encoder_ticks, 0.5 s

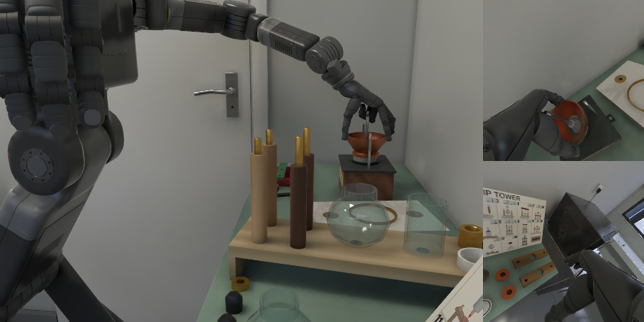R joints 117 103 -97 132 -120 104 -100, 288 -500 348, 0 0 -100, 50 -87 0, 96, tips 15 -12 123, 21 106 124, 4 106 125, -13 107 122, -28 104 102. L joints 86 49 -106 86 58 -44 55, 585 278 161, 0 -2 -100, -100 0 0, 88, tips 14 2 125, 24 -101 126, 6 -101 126, -10 -42 56, -22 -42 51. Torso joints 374. Base. Camera 440 -759 377, -15 95 -26, 99 15 -3
3374,3215,943,3545,685,3236,907,96,15,-12,123,21,106,124,4,106,125,-13,107,122,-28,104,102,3030,2602,842,3023,2706,1549,2676,88,14,2,125,24,-101,126,6,-101,126,-10,-42,56,-22,-42,51,374,0,0,2048

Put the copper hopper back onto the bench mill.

3374,3215,943,3545,685,3236,907,96,15,-12,123,21,106,124,4,106,125,-13,107,122,-28,104,102,3033,2601,843,3025,2708,1546,2675,93,14,5,124,24,-103,125,6,-104,126,-10,-42,56,-22,-42,51,374,0,0,2048
